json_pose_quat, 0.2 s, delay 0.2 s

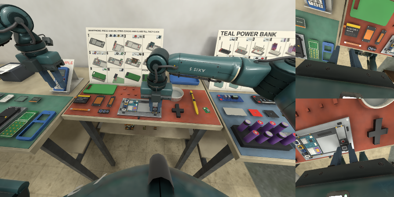R 429 1 36, 0 0 -100, -1 -100 0, 21. L 437 387 132, -1 0 -100, 0 -100 0, 31. Base. Camera 112 7 385, 73 6 -68, 8 -100 0
{"right": {"position": [0.429, 0.001, 0.036], "rotation": [0.001, -1.000, 0.004, 0.001], "gripper": 0.021}, "left": {"position": [0.437, 0.387, 0.132], "rotation": [0.001, -1.000, 0.000, 0.004], "gripper": 0.031}, "base": [0.000, 0.000, 0.000]}

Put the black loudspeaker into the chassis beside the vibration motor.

{"right": {"position": [0.428, 0.001, 0.029], "rotation": [0.001, -1.000, -0.001, 0.001], "gripper": 0.019}}
